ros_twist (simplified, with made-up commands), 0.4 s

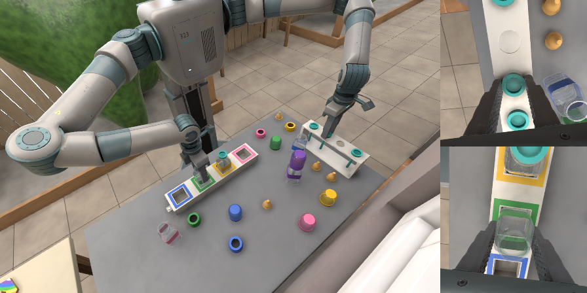R 418 -260 95, 0 -1 -100, 100 -4 0, 51. L 622 257 121, 0 0 -100, 0 -100 0, 36. Base. Camera 838 -400 760, -55 33 -76, 61 79 -10

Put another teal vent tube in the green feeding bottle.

right_twist: {linear: {x: 0.001, y: 0.001, z: -0.013}, angular: {x: 0.01, y: -0.01, z: 0.00}}
right_gripper: {position: 0.064}
left_twist: {linear: {x: 0.000, y: 0.000, z: 0.033}, angular: {x: 0.00, y: 0.00, z: 0.00}}
left_gripper: {position: 0.033}
cmd_vel: {linear: {x: 0.000, y: 0.000}, angular: {z: 0.000}}
